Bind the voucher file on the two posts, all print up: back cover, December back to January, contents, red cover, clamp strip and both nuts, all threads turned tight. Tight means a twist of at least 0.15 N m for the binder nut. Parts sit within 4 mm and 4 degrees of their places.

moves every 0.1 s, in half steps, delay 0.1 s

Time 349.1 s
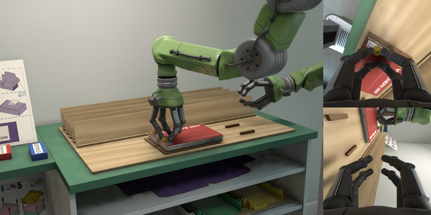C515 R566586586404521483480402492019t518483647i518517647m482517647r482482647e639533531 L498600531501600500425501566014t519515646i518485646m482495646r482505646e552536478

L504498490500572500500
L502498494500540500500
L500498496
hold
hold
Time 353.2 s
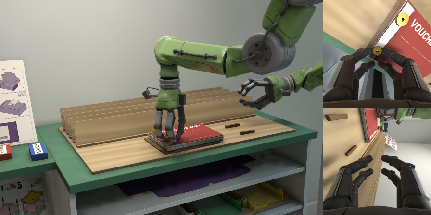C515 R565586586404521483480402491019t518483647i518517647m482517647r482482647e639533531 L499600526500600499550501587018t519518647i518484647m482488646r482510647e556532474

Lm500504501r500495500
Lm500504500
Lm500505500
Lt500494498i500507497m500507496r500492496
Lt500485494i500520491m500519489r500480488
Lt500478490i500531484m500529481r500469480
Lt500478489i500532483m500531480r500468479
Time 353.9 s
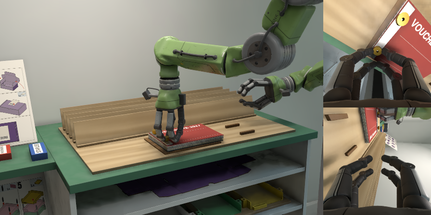C515 R565586586404521483480402491019t518483647i518517647m482517647r482482647e639533531 L499600526500600499550501587014t519515646i518485646m482494646r482504646e556532475

L500498498500502500500t500478489
L500498496500520500500
L498498494500538500500
L496498492502550500500
L496498494502548500500
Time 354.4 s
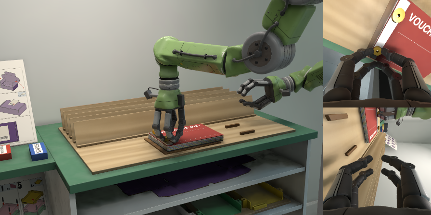C515 R565586586404521483480402491019t518483647i518517647m482517647r482482647e639533531 L498600525500600499561501579013t519515646i518486645m482494645r482503646e556532475

L498498496500532500500
hold
hold
hold
hold
L498498498500524500500t498478489i501534481m500532479r500467477
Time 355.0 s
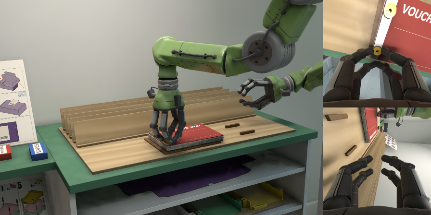C515 R565586586404521483480402491019t518483647i518517647m482517647r482482647e639533531 L498600524500600499577500564013t520515646i518486645m482494645r482503646e556531475

L496498496500544500500t498476488i501535480m500534477r500466476
L496498496502538500500i501535479r500466475
Li501535479
Li501536479
Li501534480
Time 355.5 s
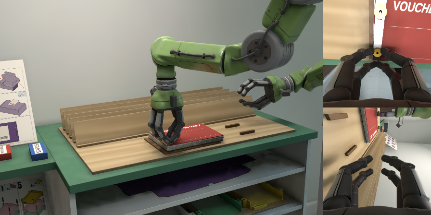C515 R565586586404521483480402492019t518483647i518517647m482517647r482482647e639533531 L496600524500600500589500546011t520514645i518486645m482494645r482503646e556531475

Li501535480
Lt499488495i501519492m500519491r500481490
Lt500499500i500501500m500501500r500499500
L504498494t500501500i500499500m500499500r500501500
Lt500501499i500499499m500499499r500501499
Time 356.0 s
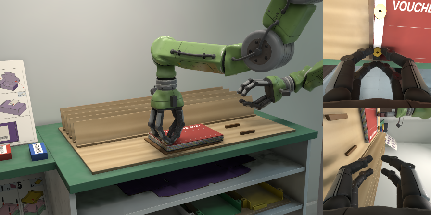C515 R565586586404521483480402491019t518483647i518517647m482517647r482482647e639533531 L496600524500600500589500546015t520515646i518485646m482492646r482505647e556531475

Lt500501499i500499499m500499499r500501499
Lt500502499i500499499m500498499r500502499
Lt499509500i500493500m500488500r500512500
Lt499511501i500491501m500487501r500516501
Lt499506501i500493501
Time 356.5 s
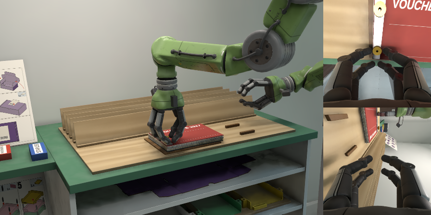C515 R565586586404521483480402491019t518483647i518517647m482517647r482482647e639533531 L497600524500600500589500546022t519520645i518481646m482488645r482509646e556531475

Lt500500501i500499501
Lt500503500i500495500m500492500r500509500
L502498498t500510500i500490500m500487500r500513500
L502496498t500515500i500484500m500483500r500517500
Lt500517500i500482500m500482500r500518500
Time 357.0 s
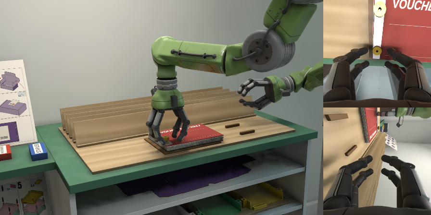C515 R565586586404521483480402492019t518483647i518517647m482517647r482482647e639533531 L497600524500600500589500546047t519532647i518469647m482470646r482530647e556531475

Lt500517500i500482500m500481500r500519500
Lt500518500i500482500m500481500r500519500
Lt500518500i500482500m500481500r500519500
Lt500516500i500482500m500482500r500518500
Lt500514500i500482499m500482499r500518499
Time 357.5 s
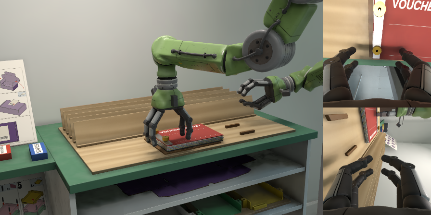C515 R565586586404521483480402491019t518483647i518517647m482517647r482482647e639533531 L497599524500600500589500546104t519561647i518441647m482441647r482559647e556531475

hold
Lt500508500
Lt500503500i500499500m500498500
hold
hold
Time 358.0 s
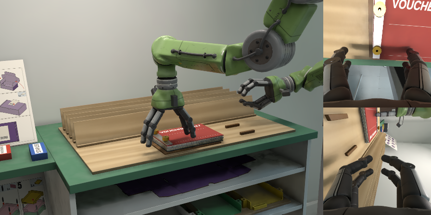C515 R565586586404521483480402491019t518483647i518517647m482517647r482482647e639533531 L497599524500600500589500546126t519575647i518426646m482426646r482574646e556531475

L500496498
L500488498
L500472500
L500456502
L495446514500492500500
L490438534498476500500
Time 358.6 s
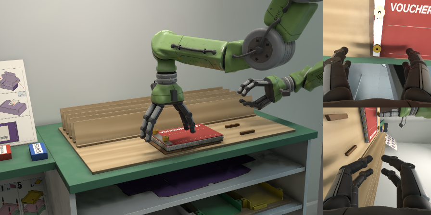C515 R565586586404521483480402491019t518483647i518517647m482517647r482482647e639533531 L497594524500600500589500546126t519574647i518426646m482426646r482574646e556529475

L484434551498456500500
L483434561500436500500
L485438559500422500500
L487446553500418500500
L490458542500428500500
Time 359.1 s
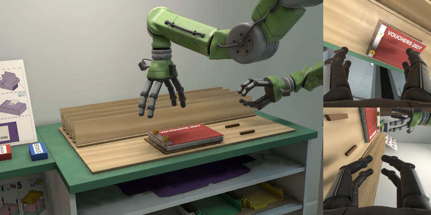C515 R565586586404521483480402492019t518483647i518517647m482517647r482482647e639533531 L493578536500600499561501579126t519574647i518426646m482426646r482574646e547527483

L495472528502444500500
L499484514502464500500
L500492506500482500500
hold
hold
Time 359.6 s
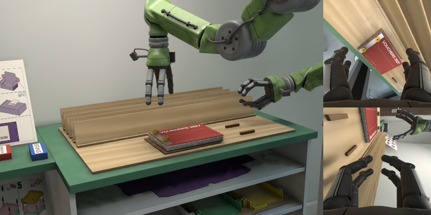C515 R565586586404521483480402491019t518483647i518517647m482517647r482482647e639533531 L491572544500600500522500598126t519574647i518426646m482426646r482574646e542526488

hold
hold
hold
hold
hold
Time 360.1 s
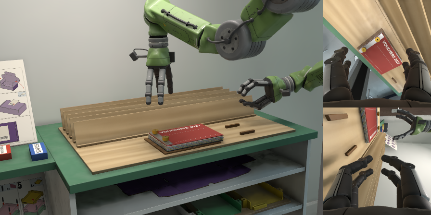C515 R565586586404521483480402491019t518483647i518517647m482517647r482482647e639533531 L491572544500600499522501598126t519574647i518426646m482426646r482574646e542526489

hold
hold
hold
hold
hold
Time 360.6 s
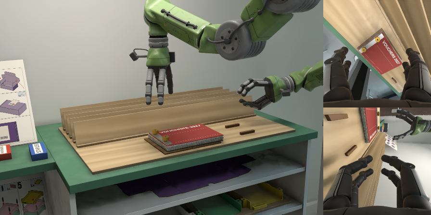C515 R565586586404521483480402491019t518483647i518517647m482517647r482482647e639533531 L491572544500600499522501598126t519574647i518426646m482426646r482574646e542526489

done
